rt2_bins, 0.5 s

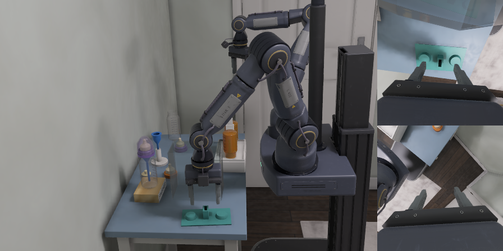R 278 -379 1080, 0 0 -100, 71 -71 0, 70. L 387 370 867, 0 0 -100, -100 -9 0, 71. Base. Camera 249 1444 1571, 15 -91 -38, -99 -13 -7

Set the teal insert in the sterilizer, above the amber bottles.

0 128 128 128 128 128 128 92 128 129 125 128 128 128 91 128 128 128
